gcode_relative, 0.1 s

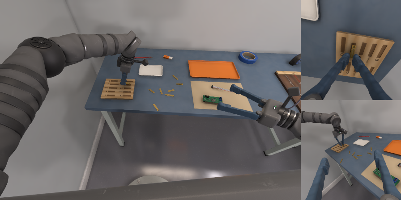R 393 -332 187, 69 70 -18, 69 -71 -14, 124. L 652 102 38, 3 26 -96, -99 11 0, 8. Camera 93 -6 617, 58 -5 -81, -8 -100 0

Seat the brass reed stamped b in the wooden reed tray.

T2 G91 G1 X-0.4 Y0.0 Z-4.0 A0.0 B0.0 C1.5 S8.0
